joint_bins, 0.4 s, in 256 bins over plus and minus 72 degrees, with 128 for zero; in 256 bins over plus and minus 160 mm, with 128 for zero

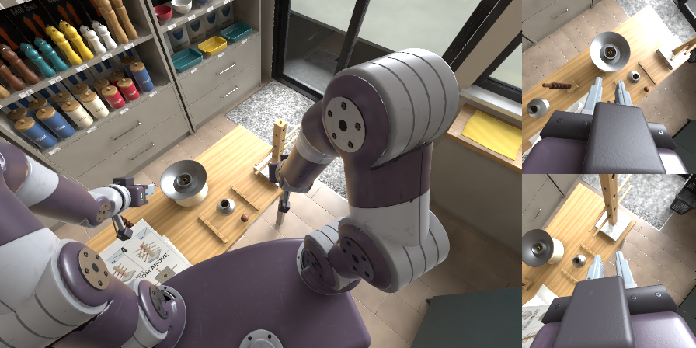R joints -9 -9 33 144 33 -26 -11, 353 -195 383, 59 -14 -80, -23 -97 1, 26. L joints 16 13 9 145 -45 -27 14, 404 212 384, 58 -17 -80, -29 -96 -1, 26. Torso joints 888. Base. Camera 9 -21 969, 50 -16 -85, -29 -96 0

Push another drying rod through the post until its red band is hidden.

128 128 128 128 128 128 128 71 128 128 128 128 128 128 128 72 128 95 217 138
